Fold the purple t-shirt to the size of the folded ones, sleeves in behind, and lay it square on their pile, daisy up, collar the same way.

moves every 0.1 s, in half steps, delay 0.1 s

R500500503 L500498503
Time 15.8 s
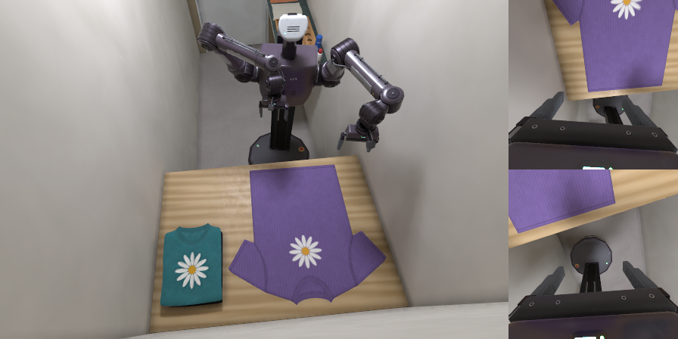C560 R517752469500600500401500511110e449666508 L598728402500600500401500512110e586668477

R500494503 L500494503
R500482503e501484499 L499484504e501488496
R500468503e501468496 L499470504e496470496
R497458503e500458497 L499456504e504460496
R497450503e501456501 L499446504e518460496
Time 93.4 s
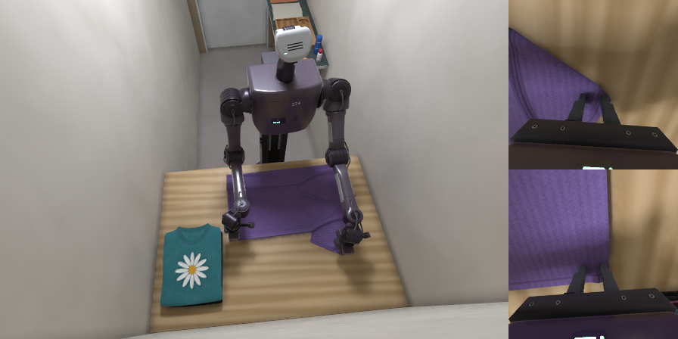C560 R467825339500600500509500400023e468773426 L595825323501600499509499400024e590758413

R498502507500500500495 L498504510500500500495
R498502510 L500504511
R498502510500500500495 L500504511500500500495
L500504511
R498502507500500500493 L500504511501498501493
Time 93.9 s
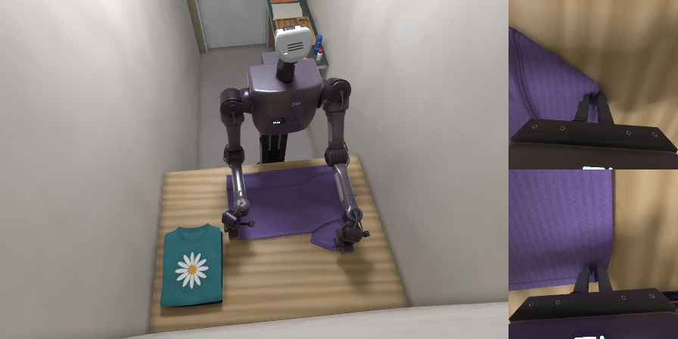C560 R467825341500600500509500400014e467773427 L595825324501600498509498400014e589759415

R498502510500502500493 L500504511503498500493
R498502510500502500495 L498504510501500499495
R498502510 L498504513
R498502510 L498504513
R498502510 L500504511
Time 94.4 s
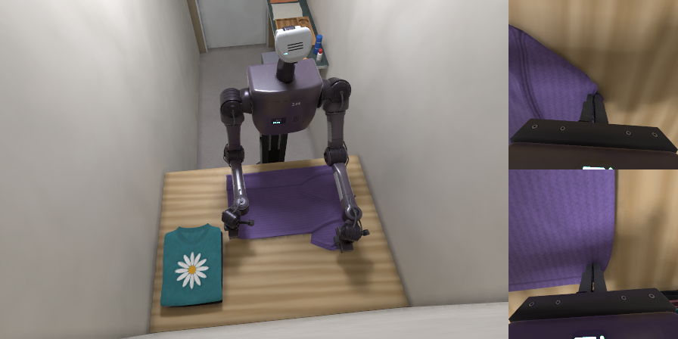C560 R467825342500600499508499400002e467774429 L595825326501600499509499400002e589761416

L498504510
R498502507503500500500
hold
hold
R500502503
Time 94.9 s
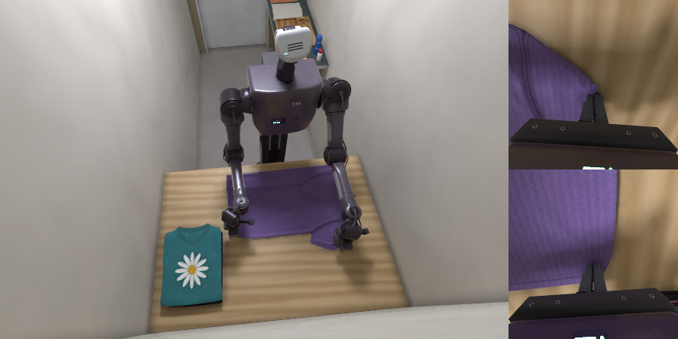C560 R467825343500600500508500400002e467774430 L595825326501600499509499400002e589761417

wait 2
R500498503 L498496507501500501500
R500494503500498500500 L498488507
R499490504 L500480506499500501500
R499488504499500499500 L500474506
R500488503497500500500 L500472506497500500500
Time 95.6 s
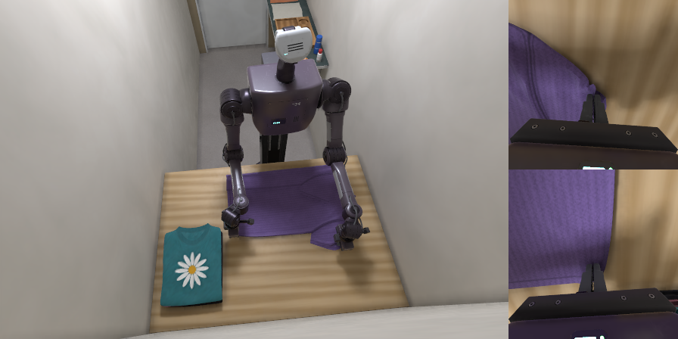C560 R467824343500600500509500400002e466774430 L595821327500600499509499400002e588762418

R501488504497500500500 L498468507494500500500
R501486504497500500500 L498464510494500500500
R500486506496500499500 L498460513494500500500
R498484507496500499500 L498454516493500498500
R500482508496500501500 L498452521493500498500
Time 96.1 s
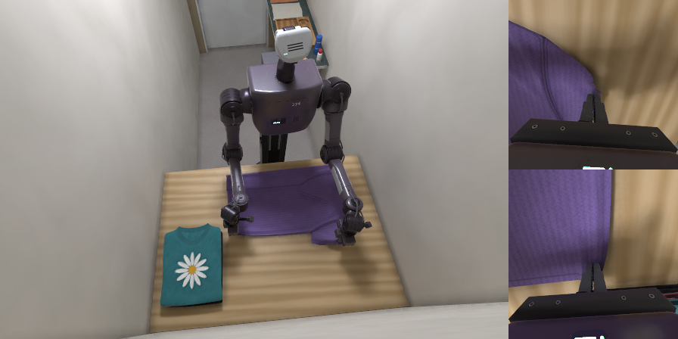C560 R467820344501600497509497400002e465774432 L594811330501600493509493401002e586765423

R498482510496500501500e487498501 L498450530493500498500
R498482513496500499500 L498450535492500500500
R500482514496500499500 L497452540493500501500
R498484516496500501500 L497456542494500500500
R498484516496500501500 L495460547493500498500
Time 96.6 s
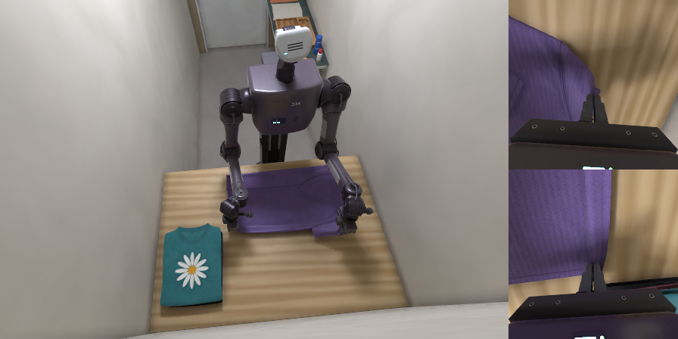C560 R466816347501600493509493401002e461774436 L593798339501599485509485401002e581770432

R500486517496500499500 L495462549e477512531
R498488518496500499500 L495466552496500499500e473510529
R498488518 L494472554496500499500e475508535
R498490521497500500500 L495476558497500500500e478508541
R498490521 L496478559497500500500
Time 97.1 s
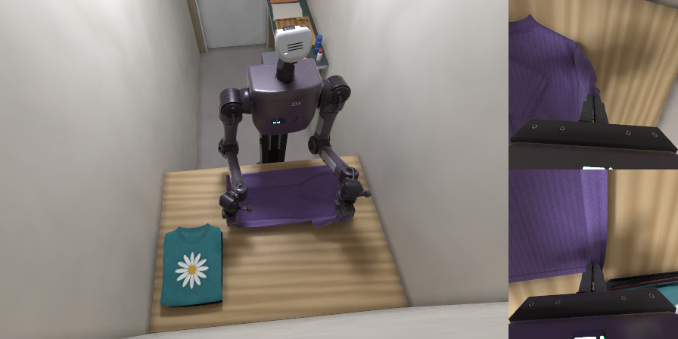C560 R466812352501599489509489401002e459774441 L592789354502598481509481402002e574773443

R498492521497500500500 L496482559497500500500e491508548
R498494521496500501500 L493488559497500500500e495508552
R498496521 L493492562e491504554
R498496521497500500500 L493496562e495502558
R498498521 L493500562e502500562
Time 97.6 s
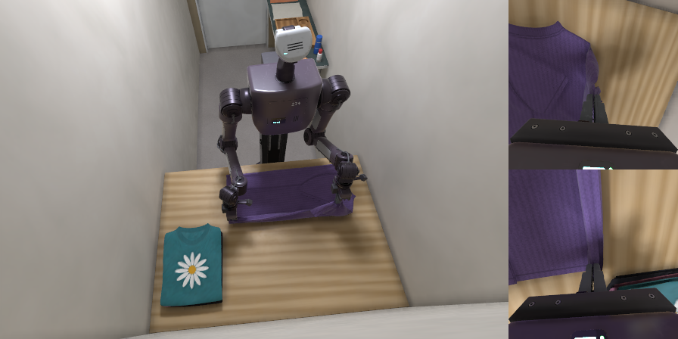C560 R465811357501599487509487401002e458774448 L590786370502598479509479403002e571774459

R500500520497500500500 L496502559e499498559
R498500513 L498502535e497498534
hold
L500500500
hold
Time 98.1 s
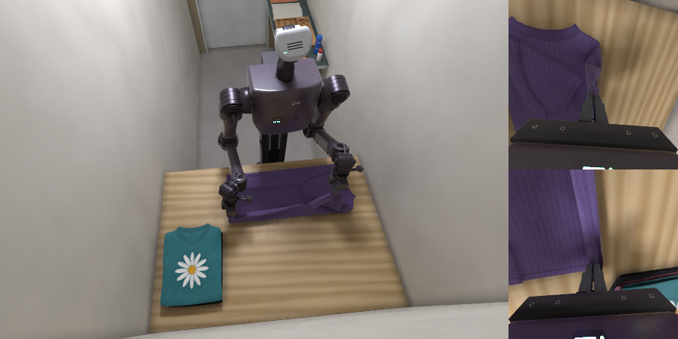C560 R465811360501599486509486401002e458774451 L589786378502598479509479403002e571774467

R501498501
hold
hold
hold
hold
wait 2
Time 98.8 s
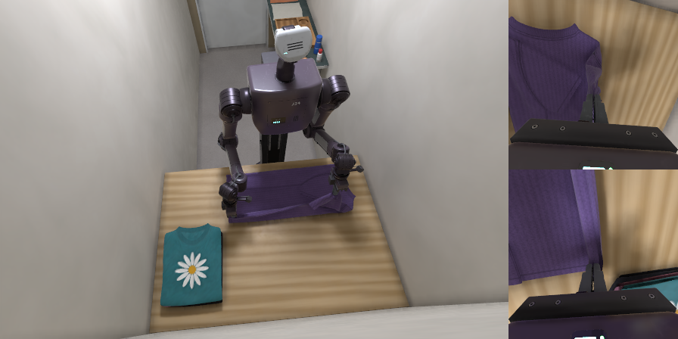C560 R465811360501599486509486401002e458774451 L589786378502598479509479403002e570774467

hold
R500500511 L498504530
R500502520499500499500 L495512555
R498502524497500500500 L493516565500500500500
R498504524 L495518564503500500500
R497506520 L495524558504500501500
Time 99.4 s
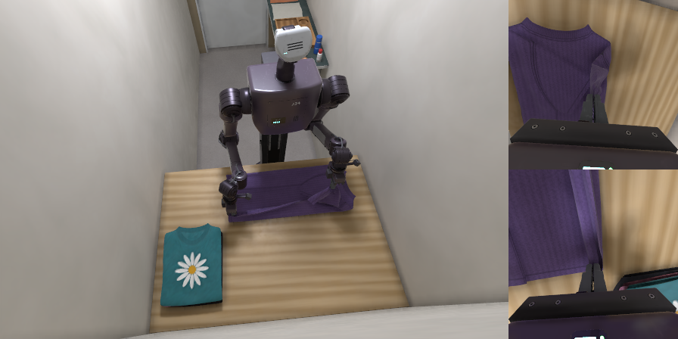C560 R465812364501599485509484402002e459774456 L588790391502598480509480402002e568771482

R497508517499500499500 L496530554504500501500
R500510517 L495534552506500500500e515474567
R500510520499500501500 L495538552506500500500e520474564
R498510518 L498542549506500500500
R498514516 L497544545506500500500
